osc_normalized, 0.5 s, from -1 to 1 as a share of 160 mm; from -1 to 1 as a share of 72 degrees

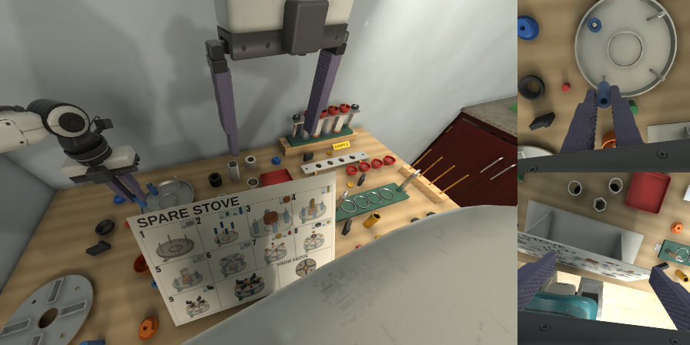R 342 -149 1198, 0 0 -100, 0 -100 0, 128. L 544 183 940, 0 0 -100, -12 -99 0, 18. Base. Head -24 49. Camera 141 -32 1369, 60 -27 -75, -41 -91 0

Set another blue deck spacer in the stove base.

[0.000, 0.000, 0.000, 0.000, 0.000, 0.000, -1.00, 0.001, 0.000, -0.328, 0.000, 0.000, 0.000, 0.99, 0.000, 0.000, 0.000, 0.000, 0.000]
